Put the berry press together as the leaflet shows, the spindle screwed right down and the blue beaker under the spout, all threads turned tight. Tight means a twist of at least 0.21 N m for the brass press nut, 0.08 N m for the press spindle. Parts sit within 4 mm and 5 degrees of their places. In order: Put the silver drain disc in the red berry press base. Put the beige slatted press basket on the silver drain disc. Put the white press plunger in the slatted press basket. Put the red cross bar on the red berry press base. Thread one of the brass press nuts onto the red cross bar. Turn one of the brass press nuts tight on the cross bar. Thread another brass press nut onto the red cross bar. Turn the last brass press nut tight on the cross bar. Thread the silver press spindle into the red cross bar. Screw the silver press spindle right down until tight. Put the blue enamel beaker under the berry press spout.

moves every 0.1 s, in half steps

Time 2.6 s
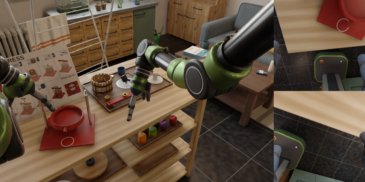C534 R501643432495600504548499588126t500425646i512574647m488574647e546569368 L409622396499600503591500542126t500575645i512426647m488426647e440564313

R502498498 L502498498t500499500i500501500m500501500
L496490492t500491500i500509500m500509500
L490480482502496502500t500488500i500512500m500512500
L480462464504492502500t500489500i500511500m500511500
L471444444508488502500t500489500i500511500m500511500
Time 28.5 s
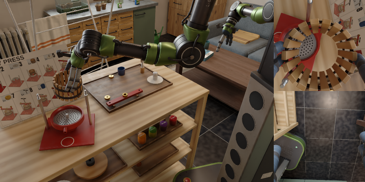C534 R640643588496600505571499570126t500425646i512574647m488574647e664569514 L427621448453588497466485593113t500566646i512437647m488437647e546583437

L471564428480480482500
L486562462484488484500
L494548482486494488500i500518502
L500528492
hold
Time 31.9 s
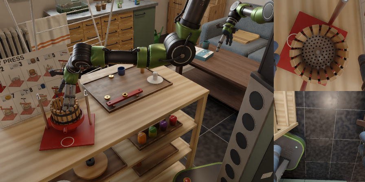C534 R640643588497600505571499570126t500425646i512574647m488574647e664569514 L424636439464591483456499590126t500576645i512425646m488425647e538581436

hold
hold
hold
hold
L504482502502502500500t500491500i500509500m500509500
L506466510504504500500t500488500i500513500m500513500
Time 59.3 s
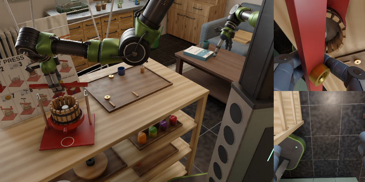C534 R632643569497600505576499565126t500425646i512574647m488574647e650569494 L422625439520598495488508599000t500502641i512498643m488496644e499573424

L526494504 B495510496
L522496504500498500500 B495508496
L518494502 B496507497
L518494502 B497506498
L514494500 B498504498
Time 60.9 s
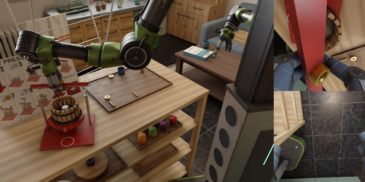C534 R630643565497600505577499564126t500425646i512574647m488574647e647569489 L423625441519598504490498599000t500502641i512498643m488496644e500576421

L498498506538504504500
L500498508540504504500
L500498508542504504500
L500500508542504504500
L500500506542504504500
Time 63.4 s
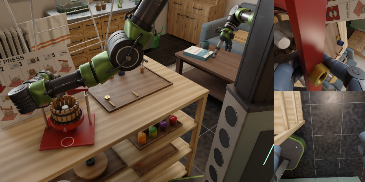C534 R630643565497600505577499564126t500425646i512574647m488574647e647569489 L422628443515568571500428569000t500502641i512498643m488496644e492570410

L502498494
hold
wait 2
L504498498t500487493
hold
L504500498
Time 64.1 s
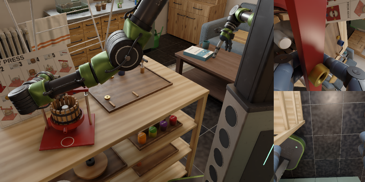C534 R630643565497600505577499564126t500425646i512574647m488574647e647569489 L422628443516568571500428569000t500502641i512498643m488496644e491570410

L504502498
L502502498
L502502498
hold
hold
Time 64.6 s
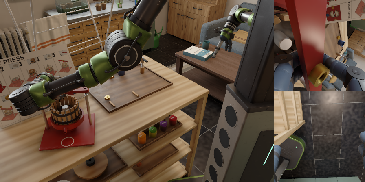C534 R630643565497600505577499564126t500425646i512574647m488574647e647569489 L422629443516568571500428569000t500502641i512498643m488496644e491570410

hold
L502498496
hold
L502500496500500498500i500514493
L502500496
L502500496
L502500498
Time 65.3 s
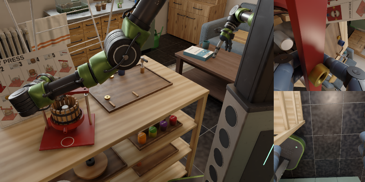C534 R630643565497600505577499564126t500425646i512574647m488574647e647569489 L422630443516568571499428569000t500502641i512498643m488496644e489569409

hold
hold
hold
L504500498500500498500
L504502496
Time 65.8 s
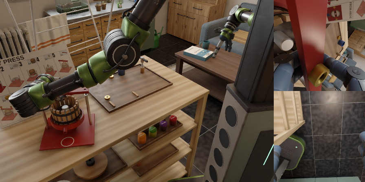C534 R630643565497600505577499564126t500425646i512574647m488574647e647569489 L422631443517568572499428569000t500502641i512498643m488496644e489569409

L502504496
L502506496
L502508498
L502510498
L502510498
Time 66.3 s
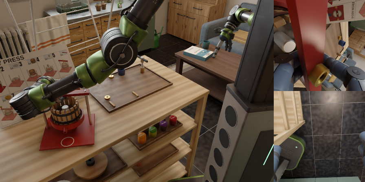C534 R630643565497600505577499564126t500425646i512574647m488574647e647569489 L422633443517568572498427569000t500502641i512498643m488496644e487568409

L502510498i500514492
L502508498
L502504498
hold
L502498496
hold
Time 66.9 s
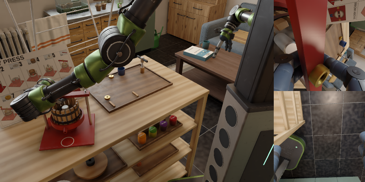C534 R630643565497600505577499564126t500425646i512574647m488574647e647569489 L422635443517568572498428569000t500502641i512498643m488497644e485566409

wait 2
L502500498t500490495i500511495m500511495
Lt500496498i500504498m500504498
Lt500501500i500499500m500499500
Lt500502500i500498500m500498500
Lt500503500i500497500m500497500
Lt500508501i500493501m500493501
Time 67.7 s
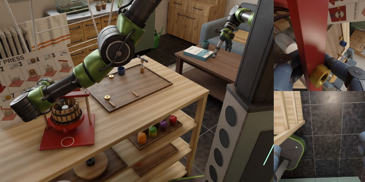C534 R630643565497600505577499564126t500425646i512574647m488574647e647569489 L422635443517568571498428569000t500504642i512496644m488495644e485566408

Lt500519503i500483502m500483502
Lt500527503i500476502m500476502
Lt500528503i500472502m500473502
Lt500520501i500479501m500480501
hold
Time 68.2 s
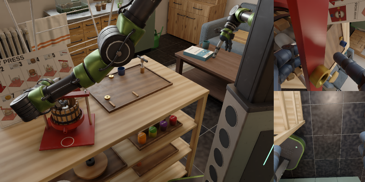C534 R630643565497600505577499564126t500425646i512574647m488574647e647569489 L422635443517568571498428569045t500532646i512470646m488470647e485566408

Lt500505500i500494500m500494500
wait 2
L502496498
L502494494496500498500
L500488488490500498500
L498482484482500498500
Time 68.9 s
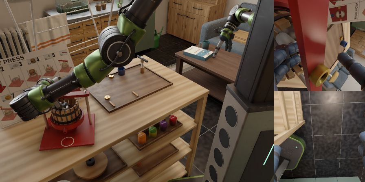C534 R630643565497600505577499564126t500425646i512574647m488574647e647569489 L422635443518569570498429570061t500540646i512462647m488461647e486567409

L496476480472500496500
L498474482464500496500
L496470482458500494500
L496468486454500494500
L492466490452498494500
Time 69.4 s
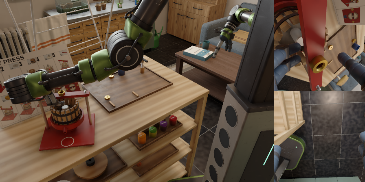C534 R630643565497600505577499564126t500425646i512574647m488574647e647569489 L421630439520583552496448585061t500540646i512461647m488461647e492571412

L492468494452498494500
L492466498454498496500
L498466500464500504500
L502460502474500514500
L510448506480502530500
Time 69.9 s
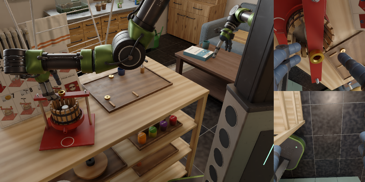C534 R630643565497600505577499564126t500425646i512574647m488574647e647569489 L419624438520594526495474596061t500540646i512461647m488461647e495573416

L518434516482506544500
L544438544481516560500
L569454573481528568500
L587496597483538566500
L593534605487544558500
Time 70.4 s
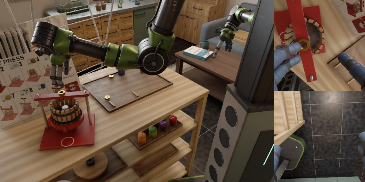C534 R630643565497600505577499564126t500425646i512574647m488574647e647569489 L425615445489598514511487599061t500540646i512461647m488461647e517581422

L589570605490548544500
L585588599492550530500
L581600595494552514500
L577606593492552502500
L575610593488552490500
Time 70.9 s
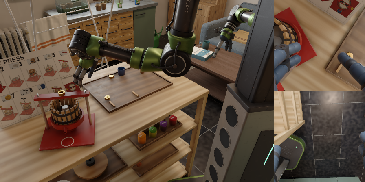C534 R630643565497600505577499564126t500425646i512574647m488574647e647569489 L441630466470594514544501590061t500540646i512461647m488461647e534584423

L573612593482552484500
L569610591478548478500
L565604585474544476500
L557590573472538478500
L549576560474532480500
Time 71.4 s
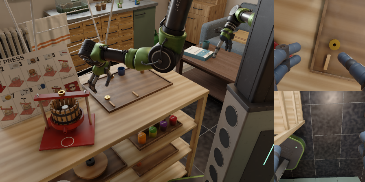C534 R630643565497600505577499564126t500425646i512574647m488574647e647569489 L456654486487599506573505568061t500540646i512461647m488461647e525583429

L536556544478522484500
L526538530484516488500
L516520516
L508508508
hold
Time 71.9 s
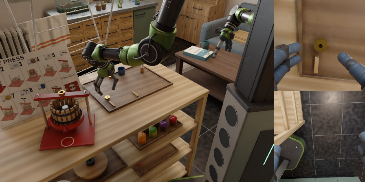C534 R630643565497600505577499564126t500425646i512574647m488574647e647569489 L461662492495600496581506559061t500540646i512461647m488461647e518580436

L502498500500500500500
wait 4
L500500498
hold
L498500498
hold
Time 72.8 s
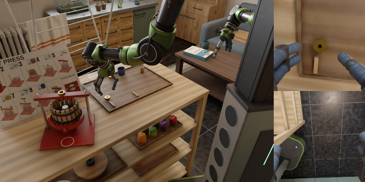C534 R630643565497600505577499564126t500425646i512574647m488574647e647569489 L461662493495600496581506559061t500540646i512461647m488461647e517580437

L500498498
hold
hold
L502514498t500495500i500505500m500505500
L502530498
L502544498t500495500i500505500
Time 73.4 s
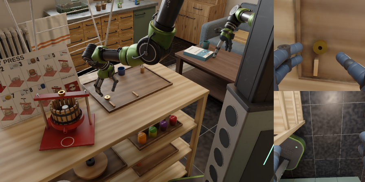C534 R630643565497600505577499564126t500425646i512574647m488574647e647569489 L461665492495600496581506559054t500536646i512465647m488465647e517580437

L502546498t500495500i500505500m500505500
L502542498t500495500i500505500m500505500
L502534498t500496499i500502499m500503499
L502524498t500489497i500508498m500508498
L502514498t500496499i500503499m500503499
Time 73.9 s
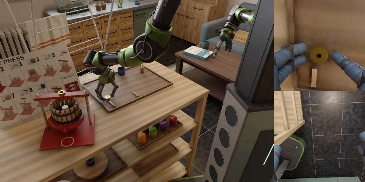C534 R630643565497600505577499564126t500425646i512574647m488574647e647569489 L461673492495600496581506559039t500527644i512472646m488472646e514579439

L502506498t500493498i500506499m500506499
Lt500504501i500498501m500498501
Lm500498501
Lt500505502
hold
Lt500502501
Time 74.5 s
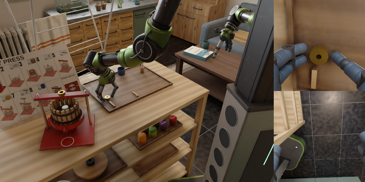C534 R630643565497600505577499564126t500425646i512574647m488574647e647569489 L461673492495600496581506559040t500529645i512471646m488471647e513579439

Lt500497500i500504500m500504500
Lt500495500m500505500
Li500504500m500505500
Lt500495500i500504500m500505500
L500500498t500496500i500504500m500505500
Lt500496500i500504500m500505500
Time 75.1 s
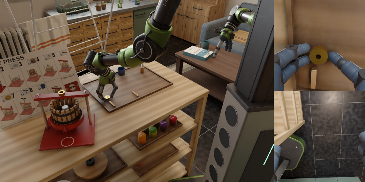C534 R630643565497600505577499564126t500425646i512574647m488574647e647569489 L461673492495600496581506559029t500523645i512476646m488478647e513579439

Lt500496500i500504500m500505500
Lt500496500i500504500m500505500
Lt500501500i500504500m500501500
Li500504500
Lt500495498i500502499m500504498
Lt500490497i500505498m500508497
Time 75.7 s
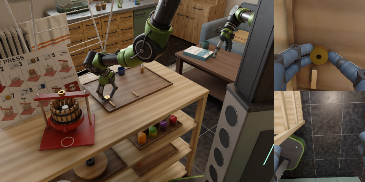C534 R630643565497600505577499564126t500425646i512574647m488574647e647569489 L461673492495600496581506559024t500522645i512481647m488481647e513579439

L502498498t500485495i500508497m500511496
L502484498m500510497
L502466498502498502500t500488496
L500438494510486508500
L500414488518470512500
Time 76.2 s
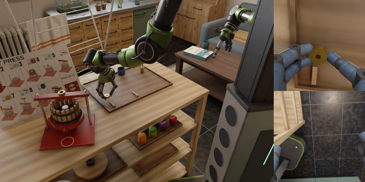C534 R630643565497600505577499564126t500425646i512574647m488574647e647569489 L461669492494600498580506560021t500519645i512481646m488482646e516580437

L498392474528448516500
L496376460532430516500
L492376446532418514500
L487384438530410508500
L483396430528408504500
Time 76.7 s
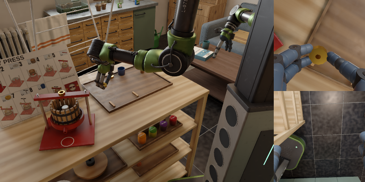C534 R630643565497600505577499564126t500425646i512574647m488574647e647569489 L459650487483598510550500586021t500519645i512481646m488482646e537584423

L479408426524406498500
L477416422520404494500
L475424420516404490500
L475430416514404488500
L475434414510404484500
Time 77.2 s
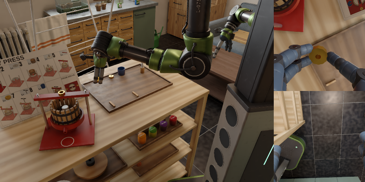C534 R630643565497600505577499564126t500425646i512574647m488574647e647569489 L455631470479597511482485597021t500519645i512481646m488482646e551583417

L473440412506406482500
L471444410502406478500
L469450408498410474500
L469456410494414472500
L471468416492426472500
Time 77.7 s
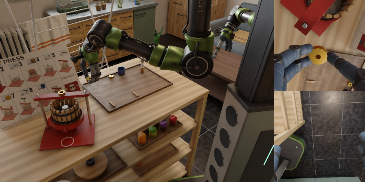C534 R630643565497600505577499564126t500425646i512574647m488574647e647569489 L450621453490600503426491567021t500519645i512481646m488482646e550583419

L475482426492440474500
L482496446492456478500
L490508464494470484500
L494508480496484490500
hold
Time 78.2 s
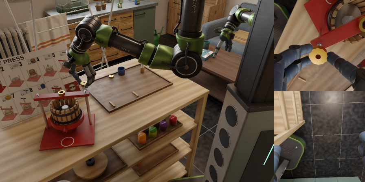C534 R630643565497600505577499564126t500425646i512574647m488574647e647569489 L446620442505600498409505542021t500519645i512481646m488482646e542584421

L500500494498498498500
hold
Li500509497
hold
L502502498
L500510498
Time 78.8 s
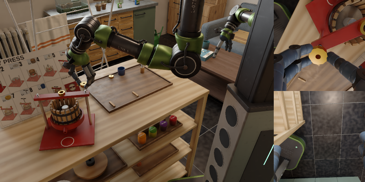C534 R630643565497600505577499564126t500425646i512574647m488574647e647569489 L446620442506600497409506541021t500519645i512481646m488482646e542584421

L500520498500500498500
L500524498
L500522498
L500520498
L502516498
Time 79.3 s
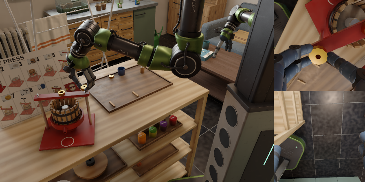C534 R630643565497600505577499564126t500425646i512574647m488574647e647569489 L446624442507600497409507541021t500519645i512481646m488482646e542584421

L502512498
L502510498500504500500
L500508500500530500500
L500504500500560500500
L502502498502586500500
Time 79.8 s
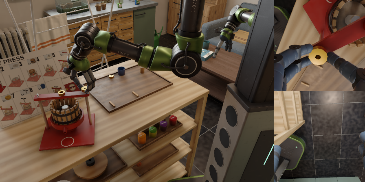C534 R630643565497600505577499564126t500425646i512574647m488574647e647569489 L446626442506600496415508552021t500519645i512481646m488481646e542584421

L502502500502598500500
L502502500502602500500
L502502500500604500500
L502500498502604500500
L502502498502604500500
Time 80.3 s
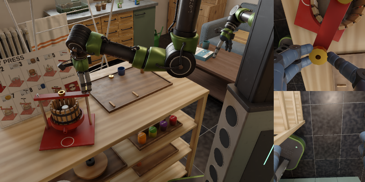C534 R630643565497600505577499564126t500425646i512574647m488574647e647569489 L447626442502600492466508594021t500519645i512481646m488482646e536584422

L502502498502604500500
L502502498502598498500
L502500498500572498500
L502500498500542498500
hold
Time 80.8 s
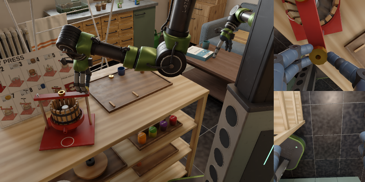C534 R630643565497600505577499564126t500425646i512574647m488574647e647569489 L447626442498600493522508597021t500519645i512481646m488482646e529583422

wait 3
L500502498t500492498i500507498m500508498
Lt500497499i500502499m500503499
L500500498t500501500i500499500m500499500
Lt500502500i500498500m500498500
L500500498500498500500t500503500i500497500m500497500
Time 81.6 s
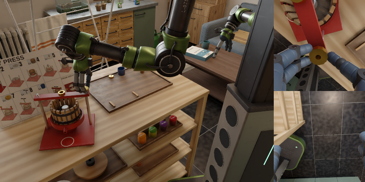C534 R630643565497600505577499564126t500425646i512574647m488574647e647569489 L447626442498600493524508597024t500521645i512480646m488480647e528583422

L500500498500496500500t500504500i500496500m500496500
L502496492500486500500t500513500i500488500m500486500
L502494484500476500500t500520501i500480501m500480500
L504492476498466502500t500518501i500481501m500481500
L504492472496460502500t500512500i500487500
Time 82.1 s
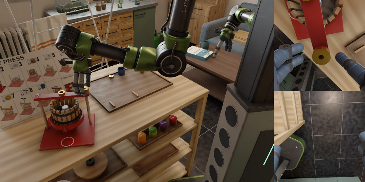C534 R630643565497600505577499564126t500425646i512574647m488574647e647569489 L447626441499600492514508599059t500539646i512463647m488463647e530584422

L504492472496458502500
L504492474498460500500
L518494474498472500500
L530496474
L536498468
